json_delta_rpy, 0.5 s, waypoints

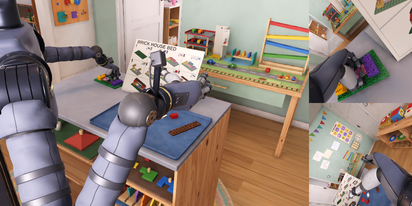R 443 -242 1174, 40 92 3, 90 -39 -19, 96, tips 15 -12 123, 21 106 124, 4 106 125, -13 107 122, -28 104 102. L 481 629 794, -4 -2 -100, -90 -44 4, 4, tips 17 -33 106, 18 -61 108, 6 -43 74, -10 -40 66, -21 -39 60. Base. Camera 123 -782 1421, 36 80 -47, 92 -40 2

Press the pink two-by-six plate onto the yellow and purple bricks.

{"right": {"position": {"x": 0.0, "y": 0.1, "z": -0.5}}, "left": {"position": {"x": -0.6, "y": 0.3, "z": -26.1}, "rotation": {"roll": -0.1, "pitch": 0.1, "yaw": 0.0}, "thumb": {"thumb_x": 0.0, "thumb_y": 0.1, "thumb_z": 0.0}, "index": {"index_x": -0.2, "index_y": -0.5, "index_z": 1.0}, "middle": {"middle_x": 0.0, "middle_y": 0.0, "middle_z": 0.1}, "ring": {"ring_x": -0.1, "ring_y": -0.4, "ring_z": 0.1}, "little": {"little_x": 0.2, "little_y": -0.4, "little_z": -0.2}}}
